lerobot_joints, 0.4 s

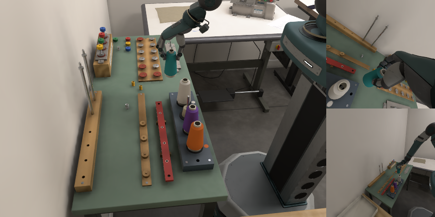R joints 17 26 130 -12 0, 518 -127 1029, 0 1 -100, 95 -30 -1, 31, tips 16 26 125, 23 72 125, 4 72 124. Torso joints 772. Base. Camera 669 683 1513, -11 -74 -67, -99 14 0
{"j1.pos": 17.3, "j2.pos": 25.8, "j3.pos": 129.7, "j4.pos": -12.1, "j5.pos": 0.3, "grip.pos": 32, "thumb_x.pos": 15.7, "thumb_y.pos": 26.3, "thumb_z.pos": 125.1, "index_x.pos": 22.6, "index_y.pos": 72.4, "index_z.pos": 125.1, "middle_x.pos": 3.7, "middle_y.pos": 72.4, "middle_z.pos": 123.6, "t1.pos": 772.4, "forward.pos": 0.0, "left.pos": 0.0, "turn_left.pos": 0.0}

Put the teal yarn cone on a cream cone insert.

{"j1.pos": 7.9, "j2.pos": 14.7, "j3.pos": 135.9, "j4.pos": -6.5, "j5.pos": 1.0, "grip.pos": 17, "thumb_x.pos": 15.9, "thumb_y.pos": 35.1, "thumb_z.pos": 123.5, "index_x.pos": 22.4, "index_y.pos": 67.5, "index_z.pos": 124.2, "middle_x.pos": 4.0, "middle_y.pos": 67.7, "middle_z.pos": 122.2, "t1.pos": 772.4, "forward.pos": 0.2, "left.pos": 0.0, "turn_left.pos": 0.0}
